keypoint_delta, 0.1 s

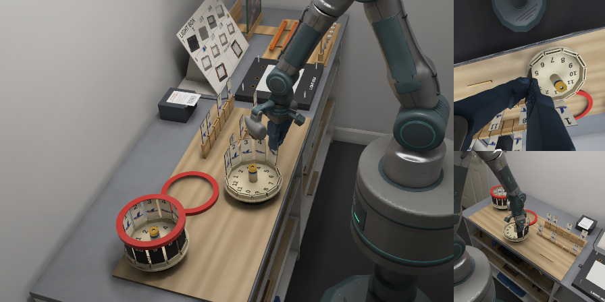R 75 1016 1193, -11 99 3, -76 -6 -65, 2. Base. Camera 1175, -5 65 76, 100 7 0

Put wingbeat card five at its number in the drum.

R499502498499500496506501502 B500500500
